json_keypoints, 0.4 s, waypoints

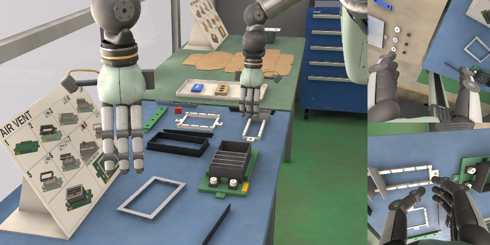R 382 -417 91, 0 16 -99, 0 99 16, 12, tips 0 -16 145, 23 14 147, 0 14 147, -23 14 147. L 478 390 326, -1 1 -100, 34 -94 -1, 126, tips 0 76 145, 23 -74 147, 0 -74 147, -23 -74 147. Base. Camera 166 1087 679, 26 -89 -38, -96 -28 -2
{"right": {"points": [382.4, -435.6, 209.4, 382.2, -433.1, 88.4, 382.2, -401.0, 93.4], "thumb": [0.0, -16.0, 145.0], "index": [23.0, 14.4, 147.0], "middle": [0.0, 14.2, 146.5], "ring": [-23.0, 14.0, 146.6]}, "left": {"points": [478.9, 389.4, 445.7, 502.8, 321.4, 325.1, 453.5, 459.0, 326.3], "thumb": [0.0, 75.7, 144.9], "index": [23.0, -74.1, 146.5], "middle": [0.0, -74.1, 146.5], "ring": [-23.0, -74.1, 146.5]}, "base": [0.0, 0.0, 0.000]}

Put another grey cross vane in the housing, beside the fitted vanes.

{"right": {"points": [375.0, -562.9, 189.7, 374.7, -560.9, 68.6, 374.7, -528.5, 73.5], "thumb": [0.0, -16.4, 144.9], "index": [23.0, 15.1, 147.0], "middle": [0.0, 13.7, 146.5], "ring": [-23.0, 14.2, 146.5]}, "left": {"points": [479.2, 389.1, 445.7, 503.1, 321.0, 325.1, 453.8, 458.5, 326.2]}, "base": [-0.1, 0.1, 0.000]}
